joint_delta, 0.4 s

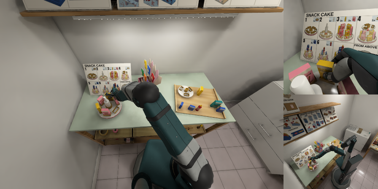R joints -60 51 92 -15 57, 387 630 85, -22 62 -75, 95 30 -3, 11, tips 16 29 124, 16 64 126, 6 45 64. Torso joints 671. Base. Head 19 54. Camera 10 197 774, 56 19 -80, 33 -95 0

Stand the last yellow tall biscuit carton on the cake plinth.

R504444512547495512t500492500i500510500m500499503 B500500500
